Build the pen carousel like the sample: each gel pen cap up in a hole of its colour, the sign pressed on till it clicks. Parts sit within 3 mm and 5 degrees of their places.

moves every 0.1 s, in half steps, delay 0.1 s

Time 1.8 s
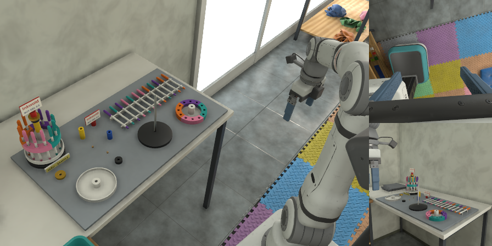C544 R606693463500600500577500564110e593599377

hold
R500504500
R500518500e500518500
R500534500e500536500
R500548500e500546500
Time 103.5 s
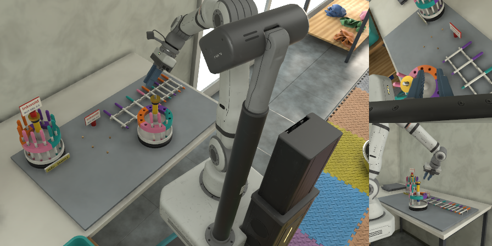C544 R480706506453579460471529591022e539609457

R491530559501522467500
R491532559502520468500
R493532560502520468500
R491532559501522467500
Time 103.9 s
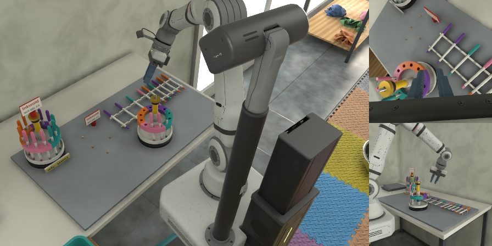C544 R478713519467588467492532594022e533613466

R492532558501522467500
R492534558501522467500
R492534558502522468500
R493534556504522466500
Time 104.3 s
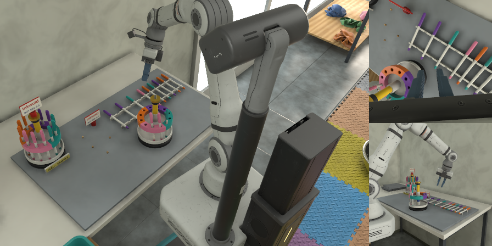C544 R477720531484594471515531594022e526619476

R495534554502522465500
R493536553501522467500
R493536553502522468500
R495536550502522468500
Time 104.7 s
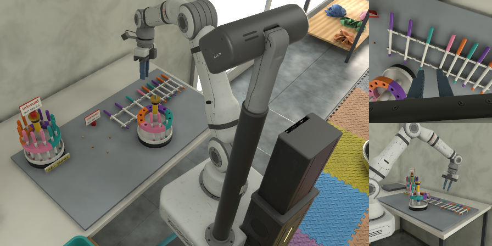C544 R475727542503596474536524590022e517629486

R495536547501522467500
R496538548501520467500
R496538545501520467500
R497538537502520468500
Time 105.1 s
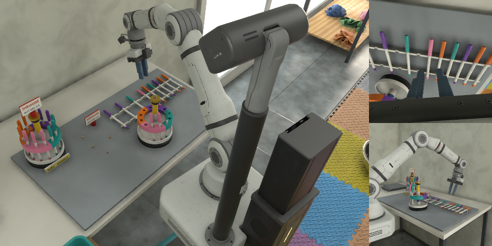C544 R474734551520594473552514584022e511639494

R498536528503520471500
R499532519502516475500
R500520510500512483500
R501510503
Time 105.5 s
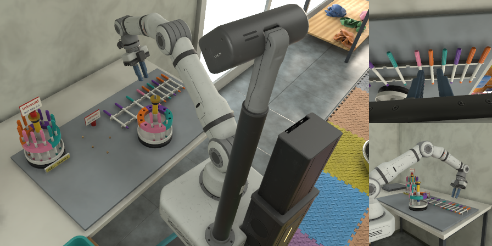C544 R474742557535589470565500576022e502655502

R503502499499502497500
hold
hold
hold
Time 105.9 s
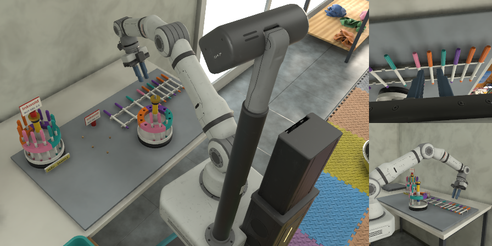C544 R474742557536588469566500576022e502655503

R501518498
R501538498502500501500
R501546498
R500542500
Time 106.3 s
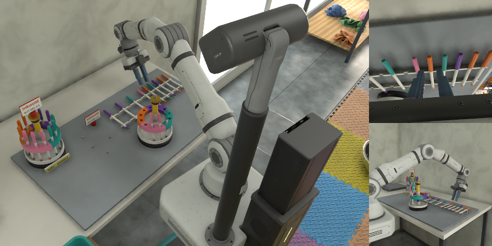C544 R474748556536588470565499576022e502657504

R500536500
R500532500
R501518498
hold
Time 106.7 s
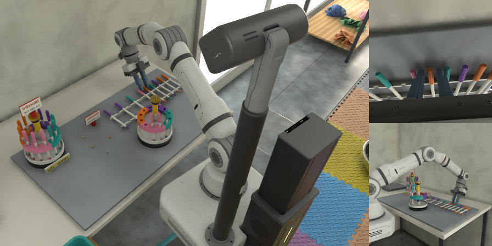C544 R474754556536588470566499576022e501660505

hold
R500498500500500500485
hold
hold
hold
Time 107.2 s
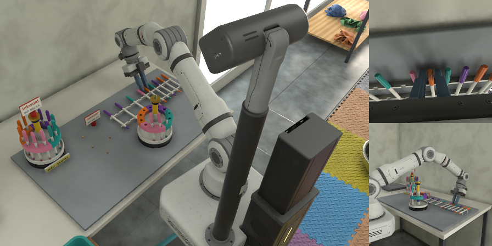C544 R474754556536588470566499576012e501660505

hold
hold
R500480500501496506497
R499462497499492512500
R500450490500486522500
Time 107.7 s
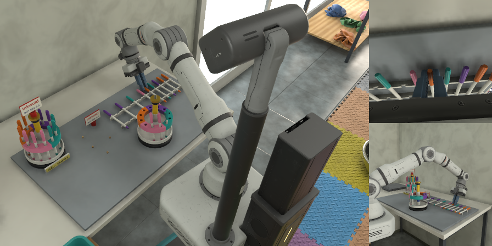C544 R474752556534589471564501577009e502657504

R498454482500482529500
R498452474499480533500
R500452468499478533500
R501454467501478534500
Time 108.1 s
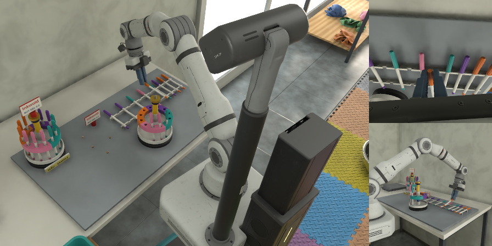C544 R474743553521594473554512583009e507646499

R500454464502478533500
R501452462500480532500
R500452461499480533500
R501452460499478533500
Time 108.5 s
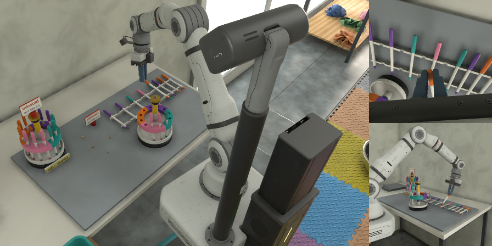C544 R474734546502597476536522591009e515632490

R500452457499478533500
R500454457499478533500
R500454457499480533500
R501454455500480532500
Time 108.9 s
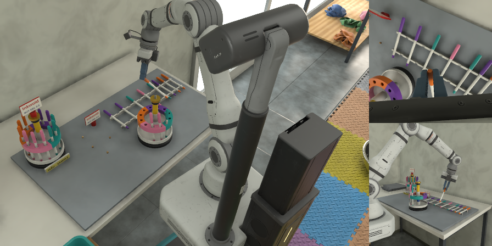C544 R474723536480594474513529595009e526621478

R503454453500478532500
R503454453499478533500
R503454453499478533500
R503454453499478533500
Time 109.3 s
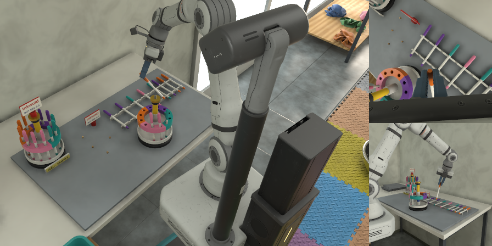C544 R474714528465589470494529595009e531616472

R504454452499478533500
R504456452499478533500
R504456452501478534500
R503458449499478533500
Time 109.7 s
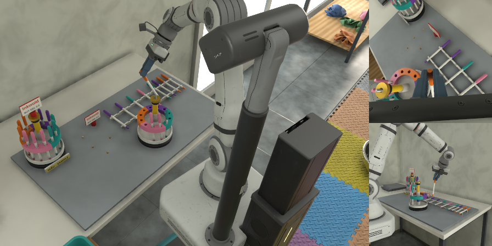C544 R475705518450579463472526593009e536612464

R505460450499478533500
R505462450499478533500
R506464451499480533500
R506470451500480532500
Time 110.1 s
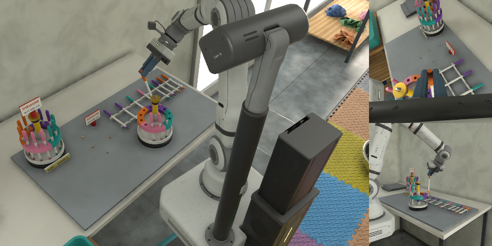C544 R476696506438563454451515586009e541609458

R505480453500478532500
R505500465500480529500
R503518481499486523500
R501522491499492512500
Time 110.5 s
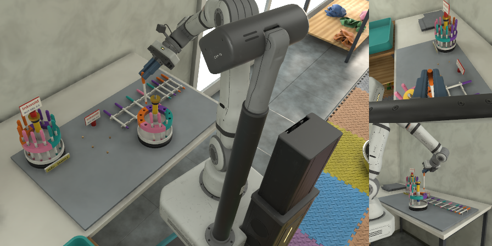C544 R477693498433551446439504579009e541609457

R499516497
R499508497
R500504500500500500500
hold
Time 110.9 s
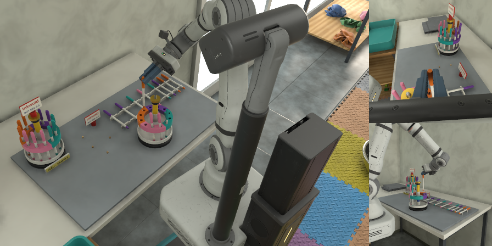C544 R477696497433547443436501577009e540610461

hold
R500506500
R500512500
R500520500
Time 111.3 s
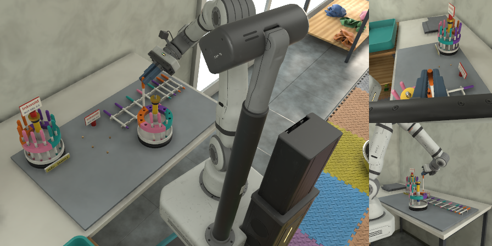C544 R477697497433547443436501577009e540611462

R501528498
R501542498
R502556501
R501566503
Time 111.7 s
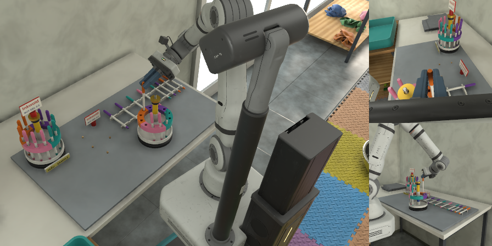C544 R477703497433547443436501576009e539612465

R500568500
R500552500
R500534500
R501516498
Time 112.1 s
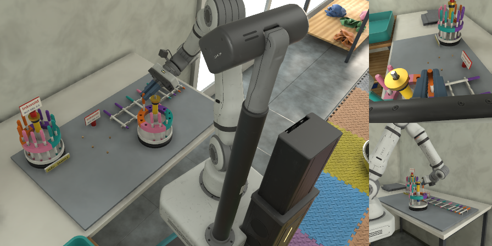C544 R477716497433547443435501576009e536616474

R501506498
hold
hold
R500500500500500500507
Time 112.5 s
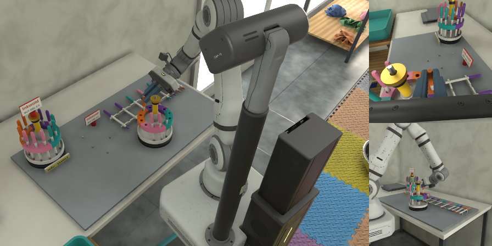C544 R478718497433547443436501576009e536617475

hold
hold
hold
hold
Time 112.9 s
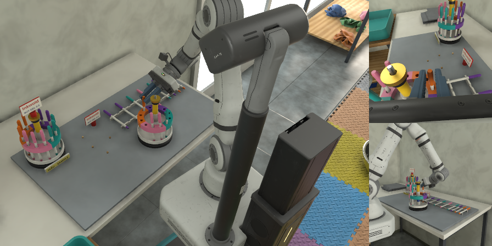C544 R478718497433547443436501576016e536617475

hold
hold
R519486515
R535474531500500500506
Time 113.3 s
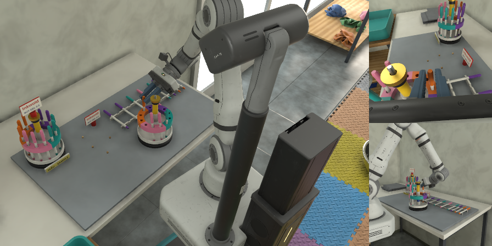C544 R479717498433547443435501576016e536617475

R541476540500506490500
R531488540499512480500
R521500543501518474500
R515508549501520470500
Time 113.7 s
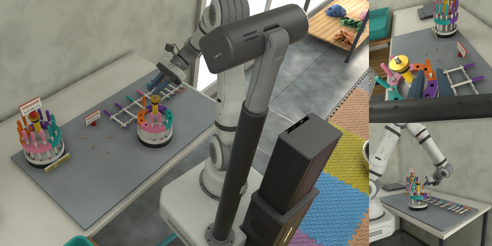C544 R485714507434555448442508581022e540615473

R510516553499522466500
R509520554500522464500
R508524556502522465500
R505524557501522467500
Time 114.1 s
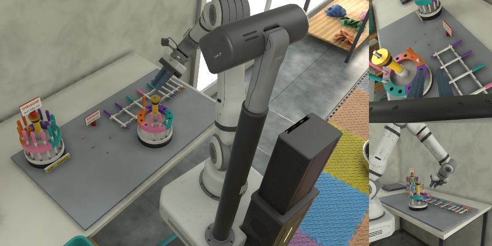C544 R487717516442569457457519588022e540615473

R503526555499522466500
R503526555499522466500
R503528555501522467500
R502528557501522467500
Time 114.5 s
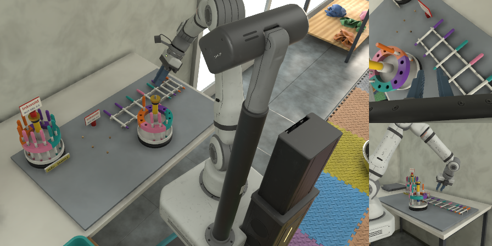C544 R488723528454581465477527593022e537617477

R501528556502522465500
R503528555502522465500
R503528553501522467500
R502528554499522466500
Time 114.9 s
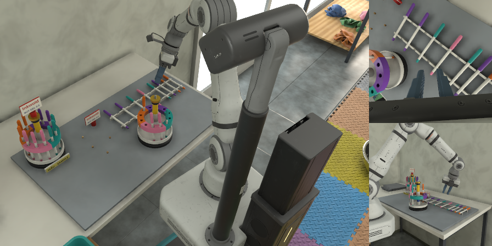C544 R489730541472592472501529596022e532623484

R502528554499522466500
R502528554502522465500
R503528553502522465500
R501526552501522467500
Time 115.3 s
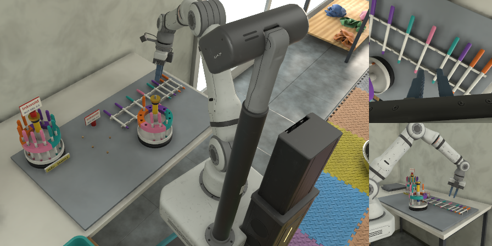C544 R489735553492597475523526594022e525631493

R501526552501522467500
R502526550501522467500
R501526549499520466500
R500526546499520466500
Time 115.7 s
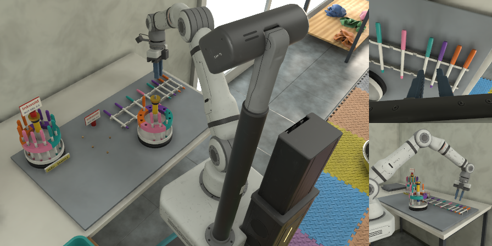C544 R489740562509597475541519589022e520639499

R500524546502522465500
R501522542501522467500
R500520536501520470500
R503516528501516474500
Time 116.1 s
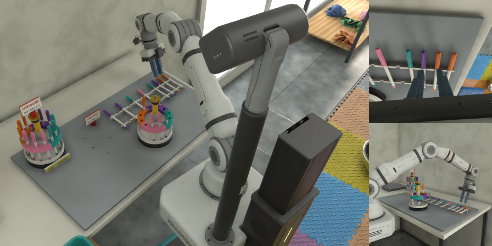C544 R489746572530591472559505581022e511659510

R502506516501510481500
R501502506500506490500
hold
R500500500
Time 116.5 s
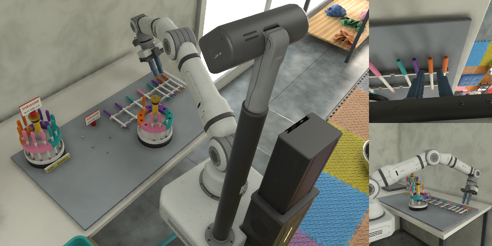C544 R489747574536588470564500577022e509665512

hold
hold
R500516500500502500500
R502532501500504500500
R502538501500504500500
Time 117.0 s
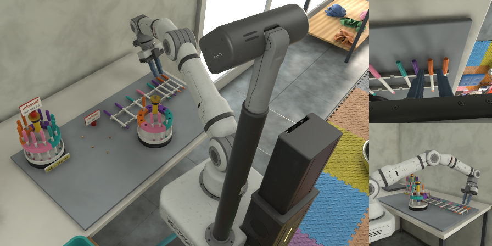C544 R489750574536588470564500576022e509667513

R501532498
R501518498
hold
hold
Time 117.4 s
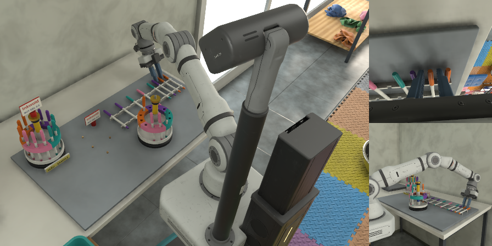C544 R489755574536588470565500576022e509669514

R500498500500500500485
hold
hold
hold
hold
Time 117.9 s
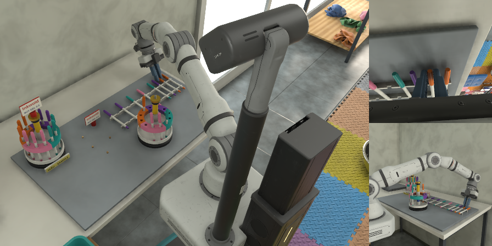C544 R489754574536588470565500576010e509669514

hold
hold
R500500500500500500497
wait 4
R498476499506504502500
R493452496514508505500
R483432486523512506500
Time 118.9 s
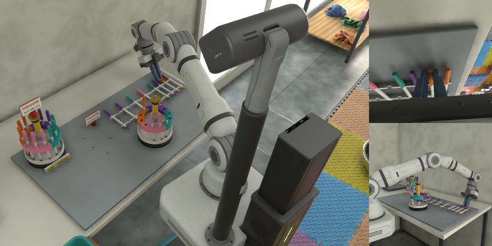C544 R489753574535589470566499575009e509668514

R471432478529516507500
R464436468533520508500
R461438461535520509500
R459440453535520509500
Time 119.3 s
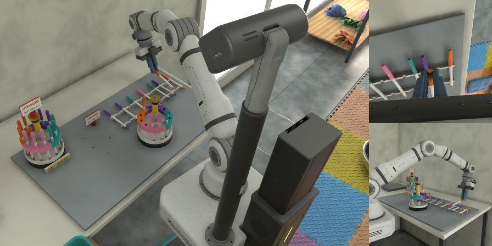C544 R484740570528595485574489566009e510649503

R459442450533520508500
R462444445532520510500
R463446444532518510500
R467446439533520508500
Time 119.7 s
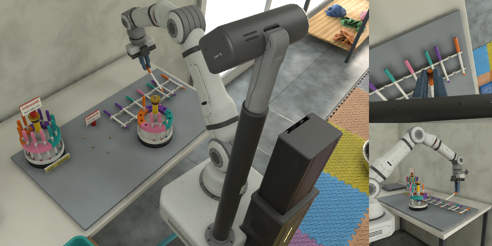C544 R475726558520598508585479549009e513628482

R469448435533520508500
R473448433533520508500
R478450429532520510500
R481452429532520510500
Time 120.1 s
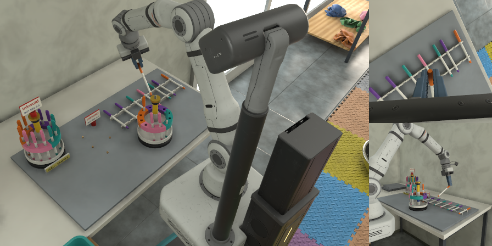C544 R469717547517595526591475533009e516619469

R486452428533520508500
R490454426533520508500
R496456425533520508500
R500456425533520508500
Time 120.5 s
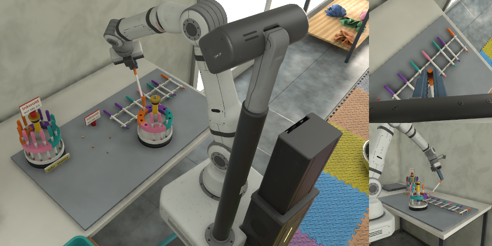C544 R465705529516586548596476511009e524611450

R506458424533520508500
R511462423532520510500
R514464422532520510500
R519468426533520508500
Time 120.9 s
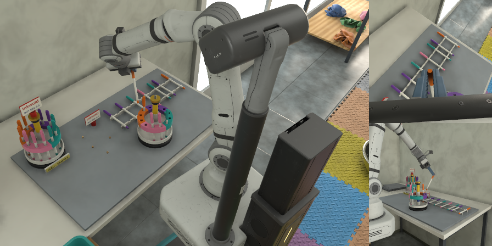C544 R467697513518573565598482493009e531607439

R523472426533520508500
R528480430535522509500
R530486434533520508500
R526506450529518507500
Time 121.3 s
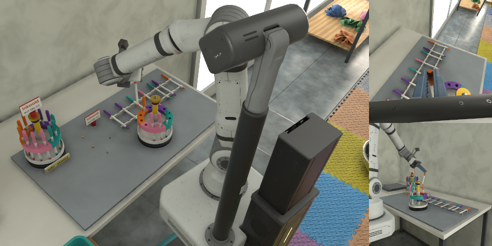C544 R472692498524557579597492475009e534606434

R519520469523514506500
R509524487512510503500
R503518495
R503510499
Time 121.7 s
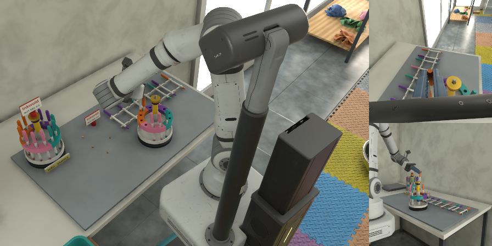C544 R475695492529547583594500467009e529607433

hold
hold
hold
R499506502
R499514502
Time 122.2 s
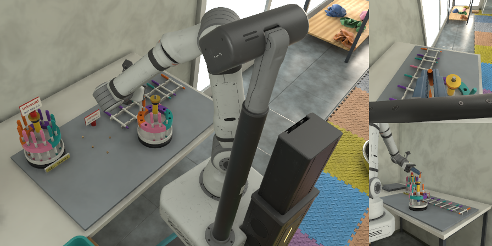C544 R476696492530547583594500467009e529607433

R500520500
R500526500
R500542500
R500558500
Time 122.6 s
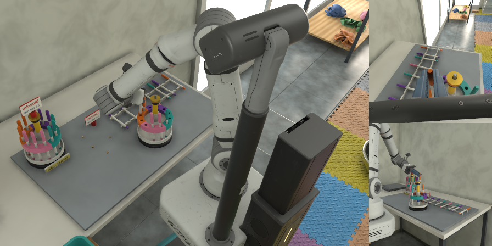C544 R475700492530547583594500467009e526608434

R500568500
R500566500
R500552500
R500536500500500500500
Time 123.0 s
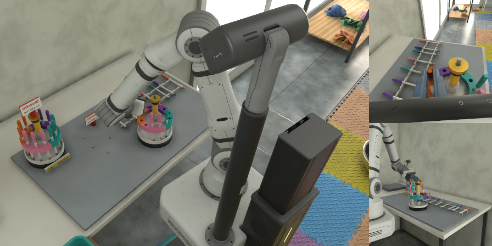C544 R475713492530547583594499467009e516611435

R501518498
hold
hold
hold
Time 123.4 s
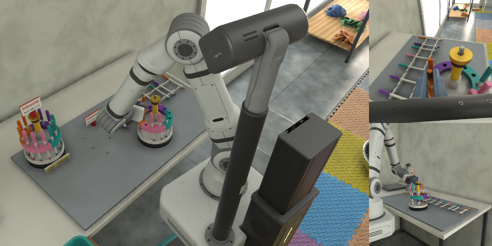C544 R476718492530547583594499466009e511613436

R500498500500500500507
hold
R500500500
hold
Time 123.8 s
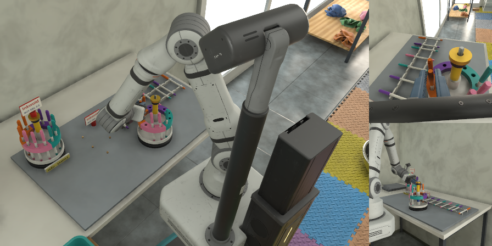C544 R476718492530547583594500466016e511613436

hold
hold
hold
R492486480
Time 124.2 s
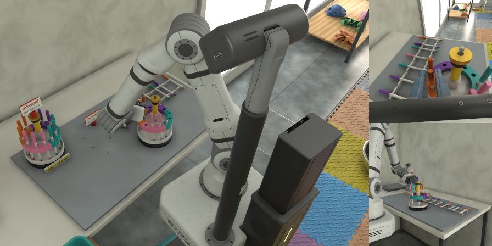C544 R476718492530547583594499466016e511613436

R484476460498498499506
R474476456491494499500
R469486471483490496500
R462500499476486493500
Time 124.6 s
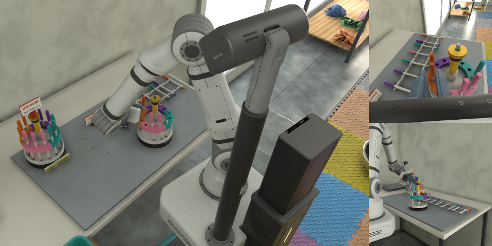C544 R472714485528550582595497469021e514612433

R456512519470482491500
R455520535467482492500
R456524543467482492500
R463526547467480492500
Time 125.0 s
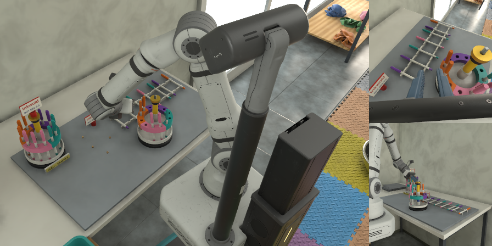C544 R462717490522567571598485485022e515612437

R466528550468480493500
R472528551468480493500
R476530554467480492500
R482528555467480492500
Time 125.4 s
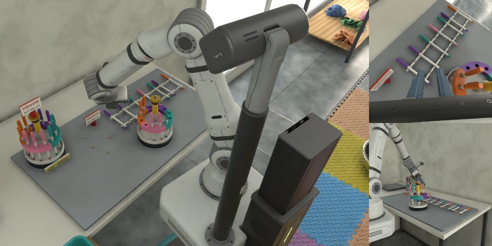C544 R456723501517581556597478503022e512614444

R486528556467480492500
R491530557468480493500
R495530557468482493500
R498528557467482492500
